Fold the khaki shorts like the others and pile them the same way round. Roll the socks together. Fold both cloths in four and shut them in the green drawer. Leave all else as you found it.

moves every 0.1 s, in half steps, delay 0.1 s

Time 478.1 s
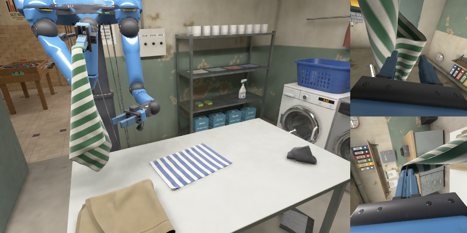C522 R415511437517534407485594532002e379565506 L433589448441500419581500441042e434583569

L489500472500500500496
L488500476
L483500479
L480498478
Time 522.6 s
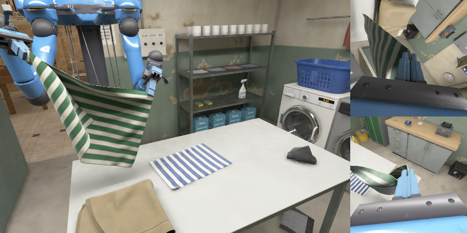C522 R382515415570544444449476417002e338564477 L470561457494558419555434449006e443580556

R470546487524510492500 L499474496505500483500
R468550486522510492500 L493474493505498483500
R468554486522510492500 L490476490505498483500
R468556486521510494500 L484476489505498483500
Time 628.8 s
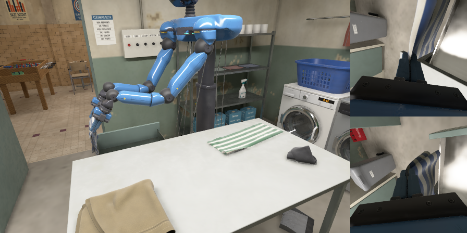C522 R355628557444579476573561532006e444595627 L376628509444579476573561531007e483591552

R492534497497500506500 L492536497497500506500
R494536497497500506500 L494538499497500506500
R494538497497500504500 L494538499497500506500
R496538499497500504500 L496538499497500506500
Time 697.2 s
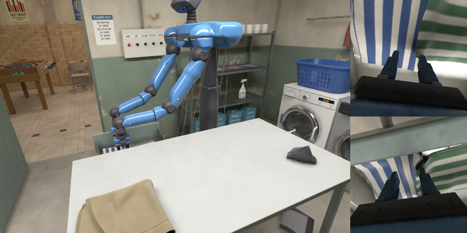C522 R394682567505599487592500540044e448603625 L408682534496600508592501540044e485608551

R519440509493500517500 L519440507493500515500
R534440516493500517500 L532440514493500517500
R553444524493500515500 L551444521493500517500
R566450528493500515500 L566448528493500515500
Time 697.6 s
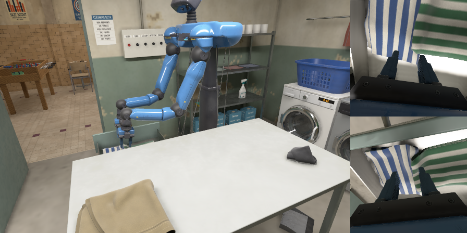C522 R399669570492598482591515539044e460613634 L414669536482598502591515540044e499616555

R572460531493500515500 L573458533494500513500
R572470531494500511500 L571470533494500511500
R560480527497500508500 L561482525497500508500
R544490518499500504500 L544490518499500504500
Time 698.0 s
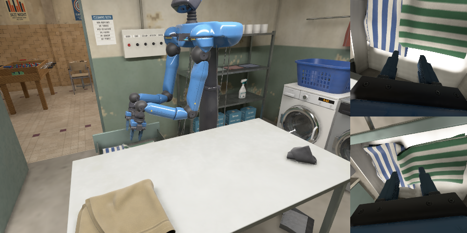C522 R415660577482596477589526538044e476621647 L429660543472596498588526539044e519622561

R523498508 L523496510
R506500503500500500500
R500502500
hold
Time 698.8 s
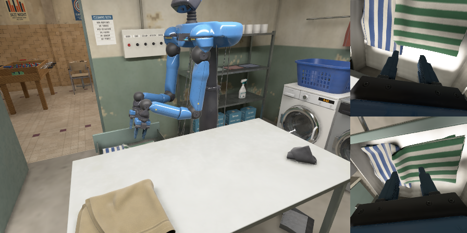C522 R419659578480595477588528538044e481622651 L433659545472596498588527539044e525623563

hold
hold
R487492518495498493500 L510512514499500496492
R473486536490496486500 L517524529499500492483
R463484550491496484500 L522534538500500490500
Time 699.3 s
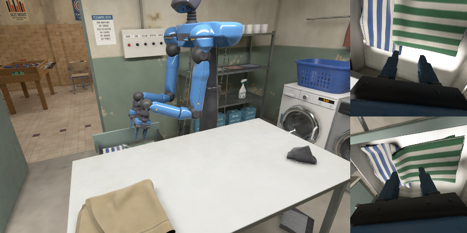C522 R418659580483595475589526538044e480622652 L435660546473596497589526539044e526623563

R455482557491496484500 L523538543500500488475
R455484559491498484500 L524540545500498488500
R455490559490498486500 L523542545500498490493
R455498559488498486500 L519544544502500490500
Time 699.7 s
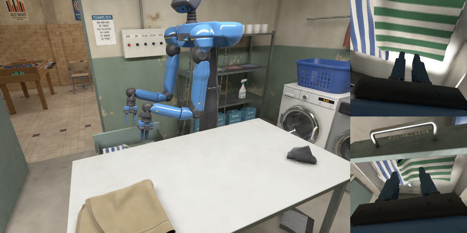C522 R409655592495594467591518539044e476622653 L440669556481598497590518539019e529624565

R457508559489498484500 L515546543502500490496
R457518559489498484500 L511548543502500490500
R457526559489498484500 L511548543502500490494
R463528550489498484500 L510546534502500490500
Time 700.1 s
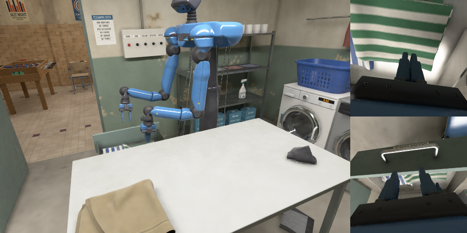C522 R399657605507591459591511539044e468620656 L443679565489599497591511539007e529624565

R473528538489498484500 L508542526501500492500
R484528523492500488500 L503536515
R489528514495500493500 L503530507500500498500
R494530509497500495500 L504526503
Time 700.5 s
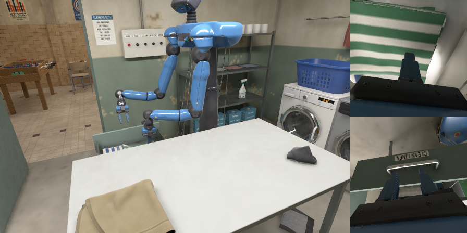C522 R392663614518585451592503540044e460618658 L445689571495600498592506540000e527623566

R495530505497500495500 L500522500
R497526504497500495500 L500518500
R497518504497500495500 L500514502
R500508502 L500508502
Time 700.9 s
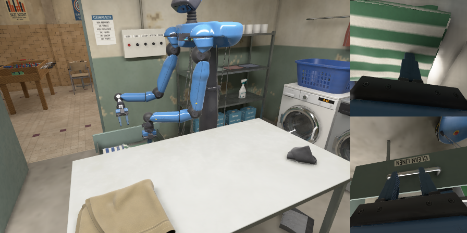C522 R391670615522583449592500540044e457617658 L445694571495600498592505540000e526623566

R500502500
hold
hold
L504502501
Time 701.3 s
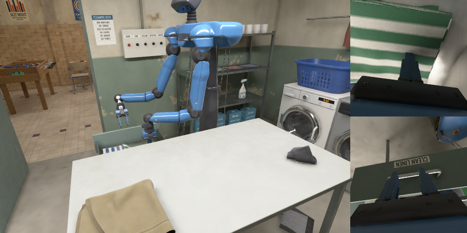C522 R391671616523582448592500540044e456616659 L445695572495600498592505540000e526623566

L508504503
L511504504
L517502505
L523502508
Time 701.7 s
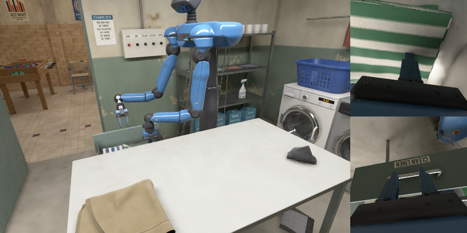C522 R391671616523582448592500540044e457616658 L446695572495600498592505540000e527623566

L525504510
L527502511
L527502511
L523504510
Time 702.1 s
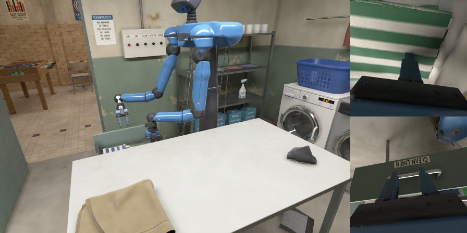C522 R391671616523582448592500540044e457617659 L451695574495600498592505540000e532624565

L517504507
L511502504
hold
hold
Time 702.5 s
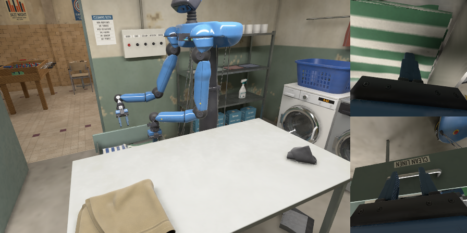C522 R391671616523582448592500540044e457617659 L454695576495600498592505540000e535624565

hold
R500508500 L502472498
R500516498 L502440498500500500510
R501516496 L498426498499500504509
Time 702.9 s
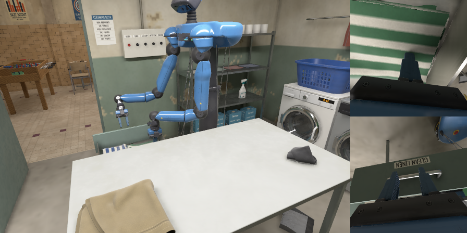C522 R391673615523582448592500540044e456617659 L455691576495600498592505540000e536624565

R501516494 L499426494499500506519
R501516494 L499426486499500508500
R501514494 L498428477498500510522
R503512494 L499430471498500512500
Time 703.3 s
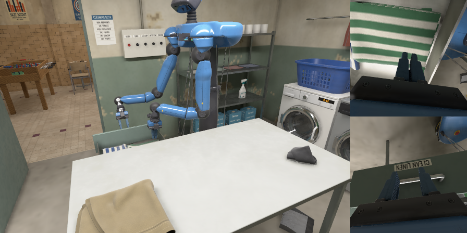C522 R391676614523582448592500540044e456616658 L454674573489599498591511540012e539624565

R503512492 L500432465496500511523
R503512492 L499434461496500511500
R503512492 L501436460498500512512
R504510491 L504438454496500511500
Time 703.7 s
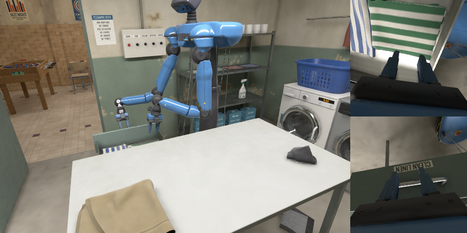C522 R392679613523582448592500540044e456616657 L454659566480598496590520539048e542623565

R504510489 L508440445494500511513
R506510489 L509442439496500513500
R506508489 L511446437496502513513
R504506491 L510454445494500513500
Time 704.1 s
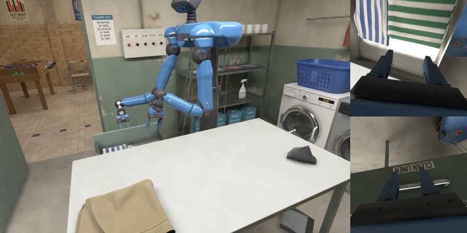C522 R393681610523582448592500540044e456616657 L456646553470595493587530538074e545623566

R503506492 L508466457494500513500
L502482476
hold
L500500500
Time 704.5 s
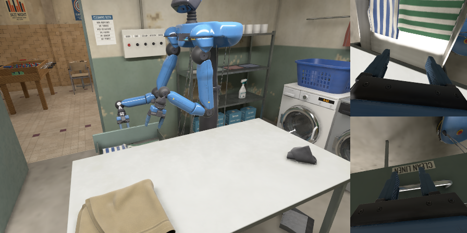C522 R394682609523582448592500540044e456616656 L457640545464593491585537537080e547623568

hold
R502500498
R505502493
R511506486
R512506480
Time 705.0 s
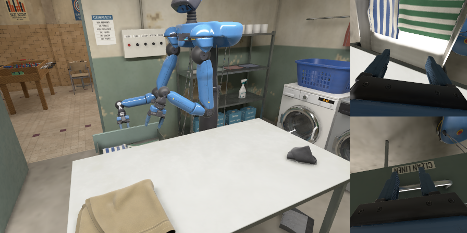C522 R394683608523582448592500540044e457616656 L457640546464593490585537537080e547623568

R510504477
R510502475
R511500473
R514500468
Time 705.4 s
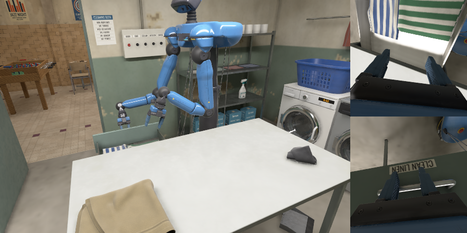C522 R396684604523582448592500540044e458617655 L457640546464593490585537537080e547623568

R517498460
R520498455
R523498449
R524498445
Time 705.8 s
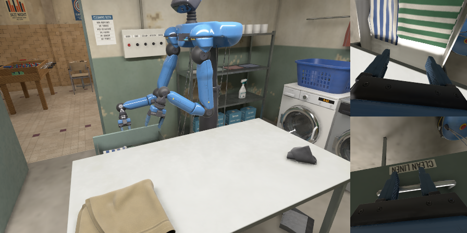C522 R400684596523582448592500540044e460617653 L457640546464593490585537537080e547623568

R527498442
R527498440
R527498438
R527498438
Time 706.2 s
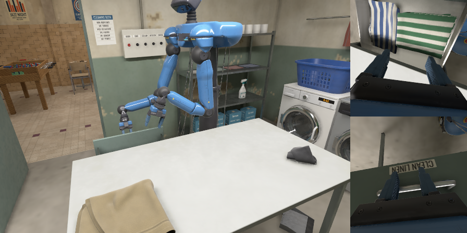C522 R405684583523582448592500540044e461617649 L457640546464593490585537537080e547623568

R527498438
R527496438
R527496438
R528496436
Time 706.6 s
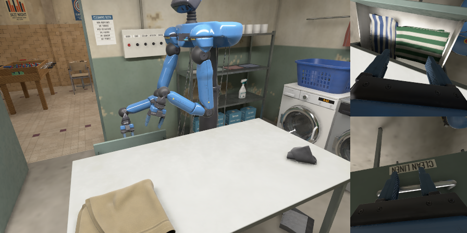C522 R411684569523583448592500540044e462616644 L457640546464593490585537537080e547623568

R527496438
R527496440
R527496442
R524496443
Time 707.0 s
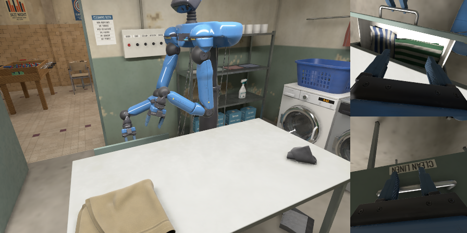C522 R417684556523583448592500540044e462614637 L457640546464593490585537537080e547623568

R524496445
R523496449
R520496455
R518496458
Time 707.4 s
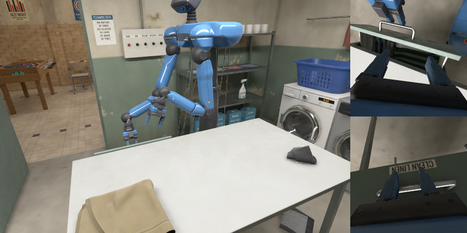C522 R422684544523583448592500540044e461611630 L457640546464593490585537537080e547623568

R517496462
R514496466
R513496470
R513498474
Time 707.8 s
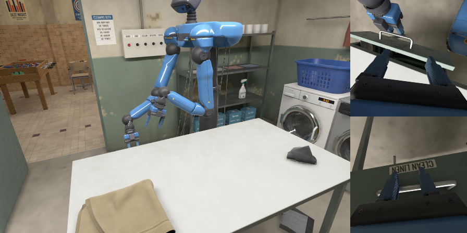C522 R426684535523583448592500540044e460608624 L457640546464593490585537537080e547623568

R510498477
R507498483
R506498489
R503496494
